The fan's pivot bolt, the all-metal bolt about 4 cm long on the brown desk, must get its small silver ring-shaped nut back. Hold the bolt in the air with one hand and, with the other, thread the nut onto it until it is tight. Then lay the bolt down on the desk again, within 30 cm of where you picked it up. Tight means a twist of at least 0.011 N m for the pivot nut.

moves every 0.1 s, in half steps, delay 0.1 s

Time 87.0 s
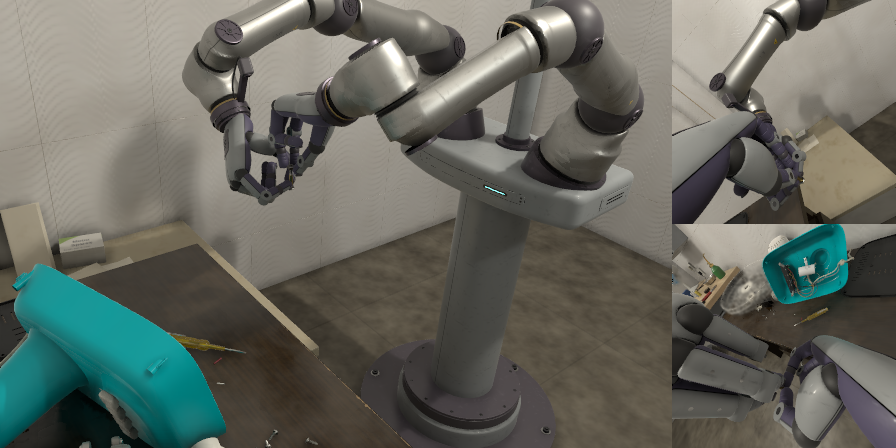C529 R492612474589544486464548420000t518542613i524557614m506532579r489527570 L491602474479596517562527426004t518459637i523441637m506437638r489472573

L497498499515426487500t499507499i501493501m500495500r500499509
Rt501506496i500495497 L497498499519408485500r500498510
L500498500520398484500t499502500i500496501r500498510
L500500500522396483500t499500500i500498500r500498507
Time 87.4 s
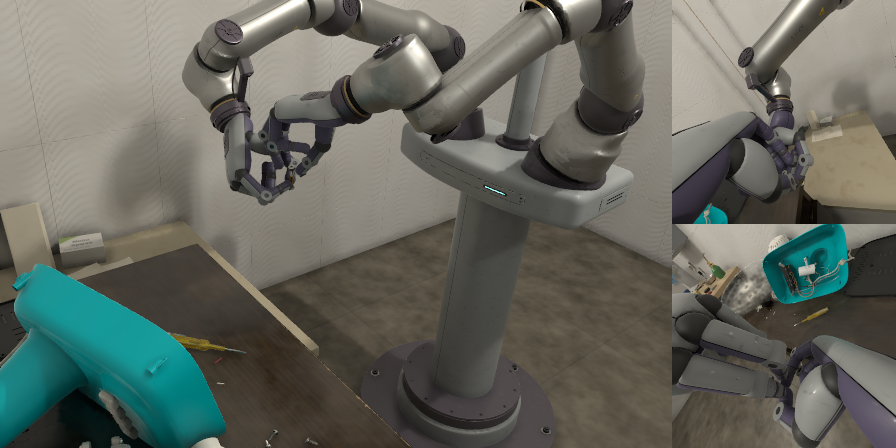C529 R493612474589544486464548420000t518542613i524557614m506532579r489527570 L490602474480596518592525469017t517466637i524434638m505432638r489472580

L502500499521396481500
L502500499518404480500t500499500r500499503
L499498498519402482500
L499498498519398482500
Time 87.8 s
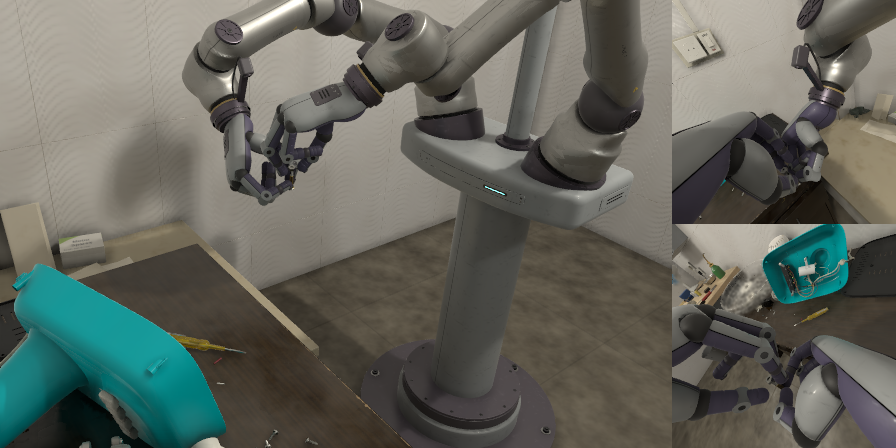C529 R493612474589544486464548420000t518542613i524557614m505532579r489527570 L490602474479596518589511543018t517466637i524432638m506431638r489470587

L500500500518410483500
L499500503514426485500
L498500504508456490500
L496500505502482496500
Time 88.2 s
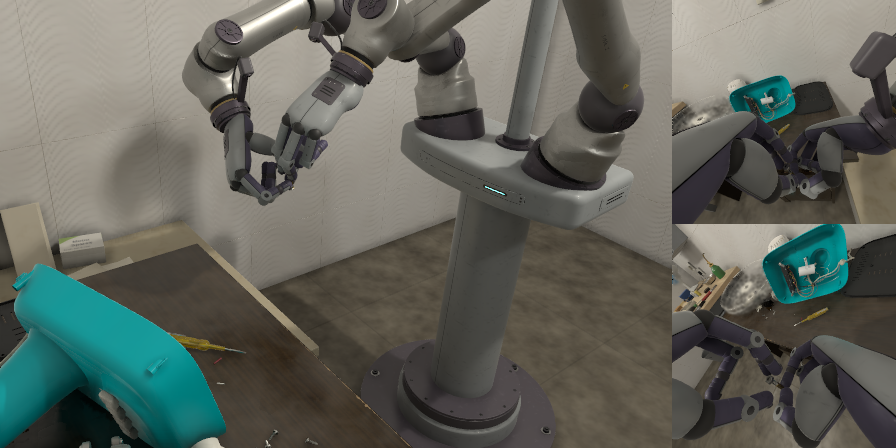C529 R493612474589544486464548420000t518542613i524557614m505532579r489527570 L490602473479596518544493589017t517465637i524432638m506431638r489469588

L497498499
L497498499
hold
hold
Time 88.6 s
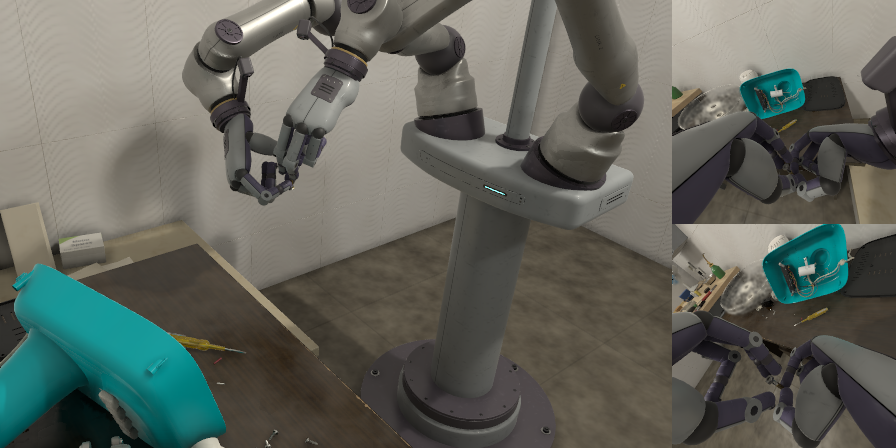C529 R492612474589544486464548420000t518542613i524557614m506532579r489527570 L490602474479596517537492593017t517465637i524432638m505431638r489469588

L501494497
L501486494
L502478492
R501500502 L503472491
R506494505503502498500 L508468494502500496500
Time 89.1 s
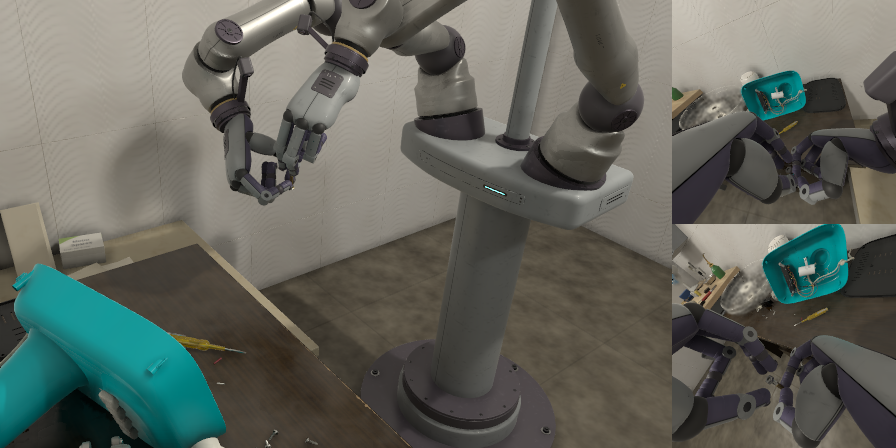C529 R492612474589544486464548420000t518542613i524557614m505532579r489527570 L490599473479596517537492593017t517465637i524432638m505431638r489469588

R512488511505502494500 L511468502504500492500
R523480520508502490500 L518468512509500489500
R531472527512502485500 L522466519513502484500
R541464535515502480500 L526462524515502480500
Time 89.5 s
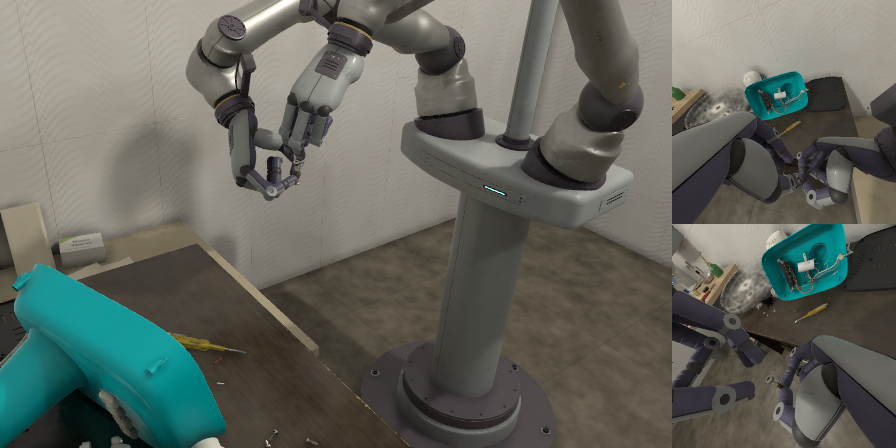C529 R495609476590541487465553423000t518542613i524557614m506532579r489527570 L493592473484597520536487592017t517465637i524432638m505431638r489469588

R546462539517502479500 L529464529519502478500
R547458541517502479500 L532466529519502478500
R547458541519502478500t500507495i500494497 L530466530518504476500
R548458542519502478500 L531466532519504475500
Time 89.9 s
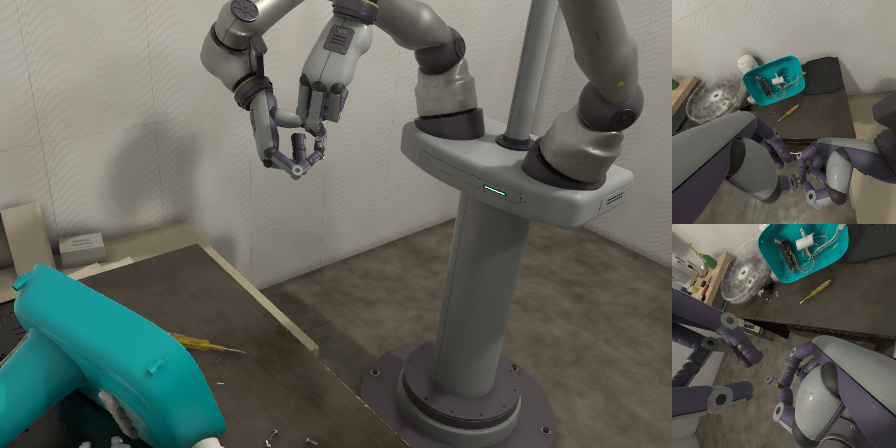C529 R505601484595528489472566430000t518542613i524557614m505532579r489527570 L500584479498595532534470589017t517465637i524432638m505431638r489469588

R548460542519502478500 L533468531519504475500
R546462539517502479500 L532474529518502476500
R541466535515502480500 L529480529515502480500
R534470528513502484500 L524486525512502482500
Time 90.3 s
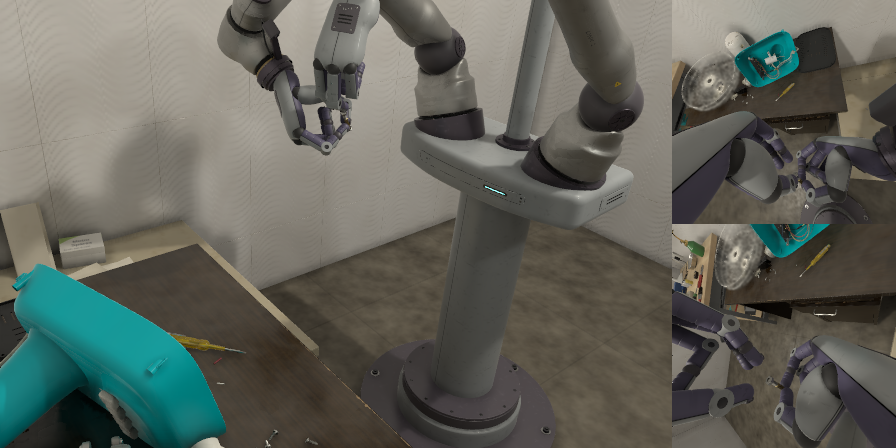C529 R515592493598514489483579441000t518542613i524557614m506532579r489527570 L507577486515588545529453583017t517465637i524432638m506431638r489469588

R525478522509502489500 L519492521510502486500
R518486516506500491500 L515496514508500490500
R512490511505500494500 L511498509504500492500
R505496504 L505502504
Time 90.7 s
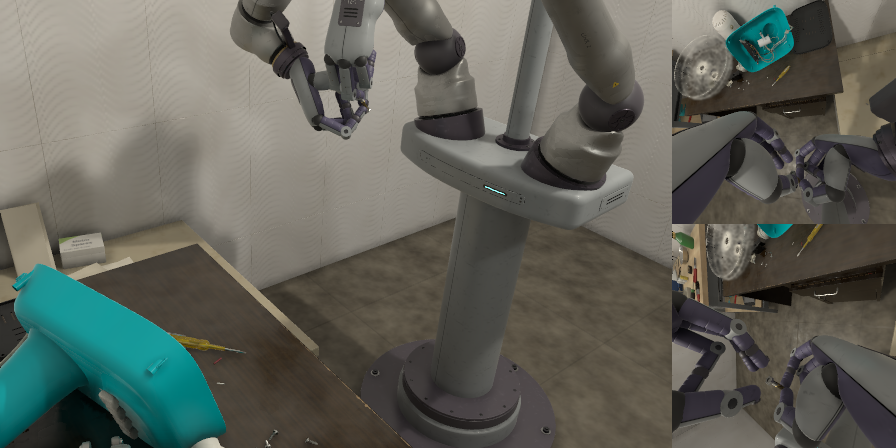C529 R522586499599505488490584447000t518542613i524557614m505532579r489527570 L512574491524582551525444579017t517465637i524432638m505431638r489469588

hold
hold
hold
L500502500503510508500
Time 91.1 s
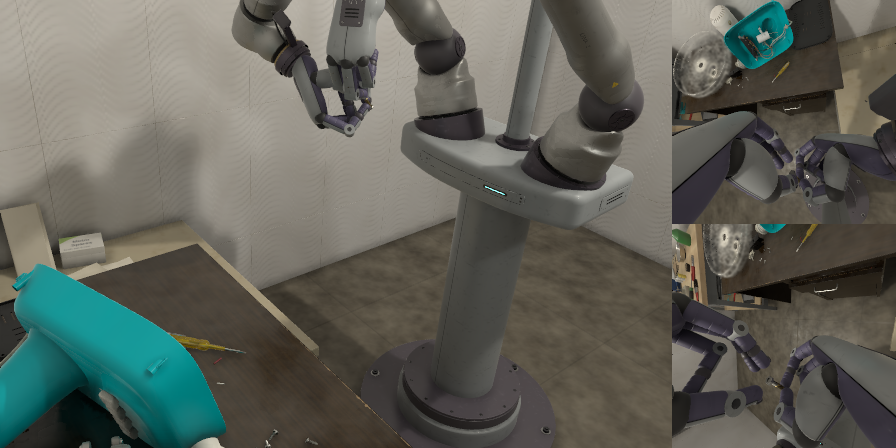C529 R522585499599504488491585448000t518542613i524557614m505532579r489527570 L513575492526582552524443578017t517465637i524432638m506431638r489469588

L502502499507520514500
L504502499510526518500
L501504502509530520500
L501504504509530520500
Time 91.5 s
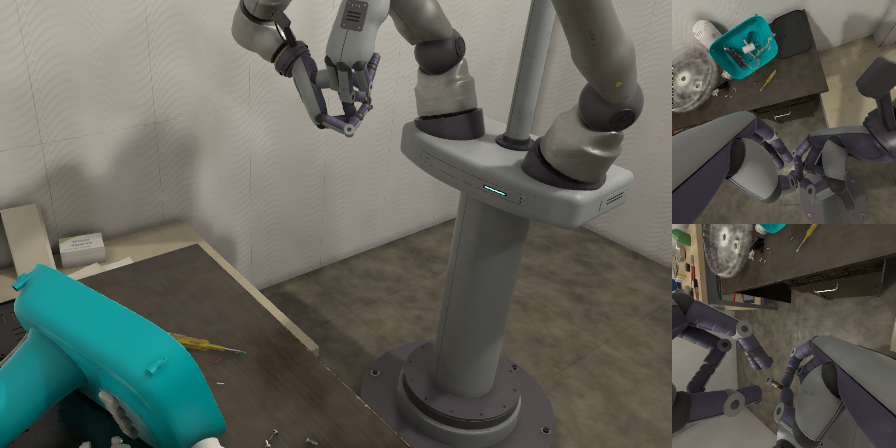C529 R522585499599504488491585448000t518542613i524557614m505532579r489527570 L513575492526582552542442570017t517465637i524432638m505431638r489469588

L502506503509530520500
L502506503511530519500
L503506505511530519500
L503510505509528520500
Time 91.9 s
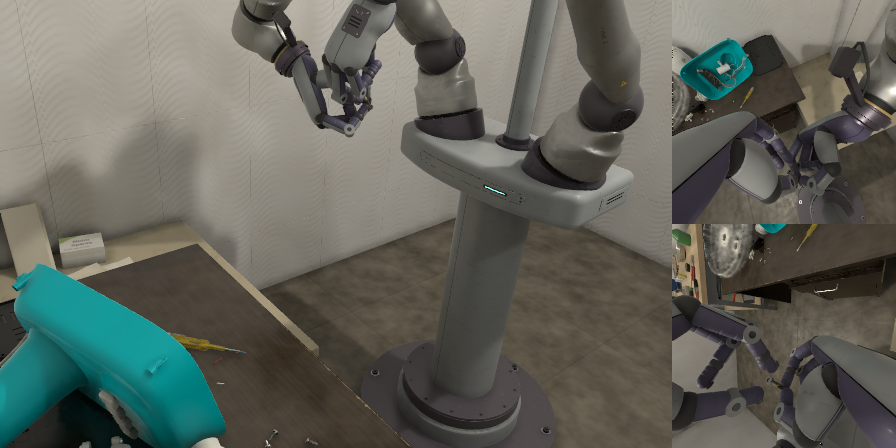C529 R522585499599504488491585448000t518542613i524557614m505532579r489527570 L514577493526581552565445553017t517465637i524432638m506431638r489469588

L503508505508528519500
L502508506508524516500
L501506504506520513500
L501502502
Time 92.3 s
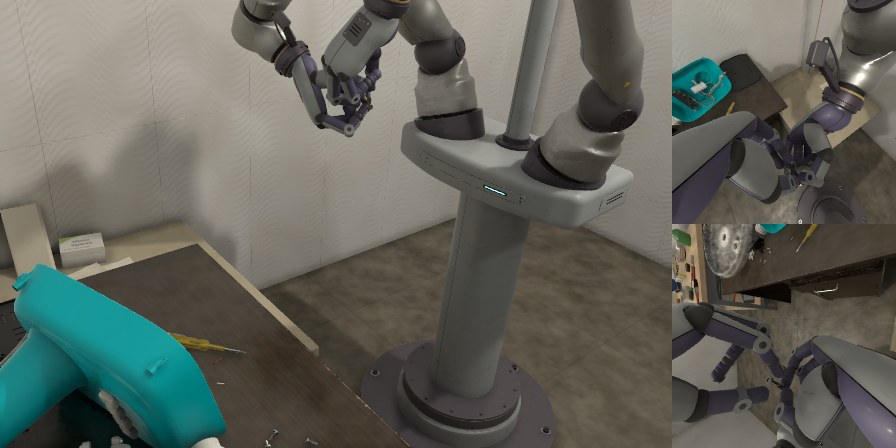C529 R522585499599504488491585448000t518542613i524557614m506532579r489527570 L514578494525581552580452536017t517465637i524432638m506431638r489469588

L500500500501502502500
L500500500501500502500
hold
hold
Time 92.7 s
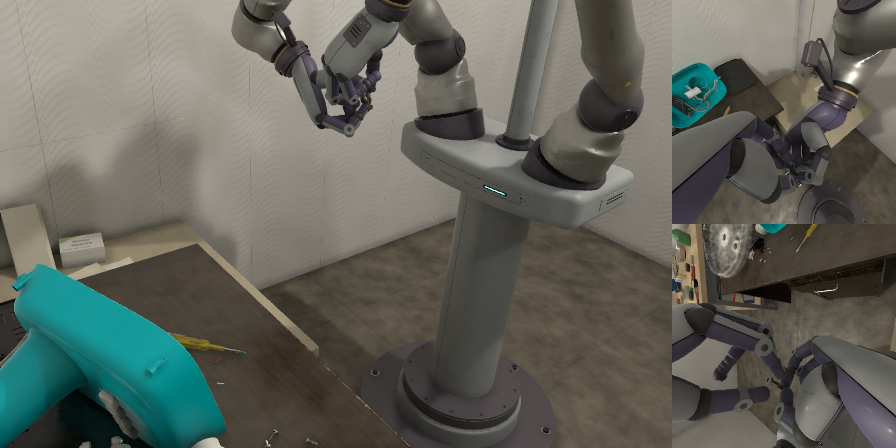C529 R522585499599504488491585448000t518542613i524557614m505532579r489527570 L514579494525582552582454533017t517465637i524432638m506431638r489469588

L502502499t500497500i500502500m500504499
Lt500495500i500504500m500506499
L503502501t500495500
L503500501500502500500t500495500i500504500m500505500
L500500500501504502500t500495500i500504500m500504500
